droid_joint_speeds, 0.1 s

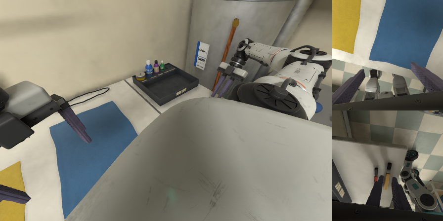R joints 96 117 -104 58 -63 99 55, 115 -672 42, 21 46 -86, -91 41 0, 23. L joints 111 3 -88 90 -69 92 -91, 367 -64 201, 0 0 -100, 0 -100 0, 128. Torso joints 366. Base. Head -63 45. Camera 107 -72 477, 32 -62 -71, -89 -46 0

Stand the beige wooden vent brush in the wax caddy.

[0.06, -0.04, -0.16, -0.08, 0.03, -0.05, -0.11, 0.82, 0.00, 0.00, 0.00, 0.00, 0.00, 0.00, 0.00, 0.00, -0.001, 0.000, 0.000, 0.00, 0.00, 0.00]
